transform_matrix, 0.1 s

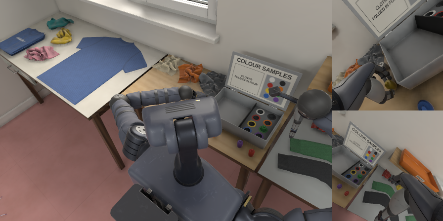R 443 -161 352, 0 0 -100, 100 0 0, 96, tips 15 -12 123, 21 106 124, 4 106 125, -13 107 122, -28 104 102. L 549 306 31, 0 0 -100, -100 -1 0, 25, tips 15 -25 124, 24 -66 126, 6 -65 126, -10 -40 66, -21 -39 59. Base. Camera -165 -187 1006, 45 49 -75, 64 -76 -11
right matrix: 0.000 1.000 0.000 0.443 1.000 0.000 0.000 -0.161 0.000 0.000 -1.000 0.352; gripper: 0.096; thumb: 0.015 -0.012 0.123; index: 0.021 0.106 0.124; middle: 0.004 0.106 0.125; ring: -0.013 0.107 0.122; little: -0.028 0.104 0.102
left matrix: 0.007 -1.000 -0.005 0.549 -1.000 -0.007 -0.004 0.306 0.004 0.005 -1.000 0.031; gripper: 0.025; thumb: 0.015 -0.025 0.124; index: 0.024 -0.066 0.126; middle: 0.006 -0.065 0.126; ring: -0.010 -0.040 0.066; little: -0.021 -0.039 0.059
base: 0.000 0.000 0.000

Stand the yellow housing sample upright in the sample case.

left gripper: 0.006; thumb: 0.015 -0.029 0.124; index: 0.024 -0.060 0.126; middle: 0.006 -0.059 0.126; ring: -0.010 -0.041 0.065; little: -0.021 -0.039 0.060
base: 0.000 0.000 -0.001
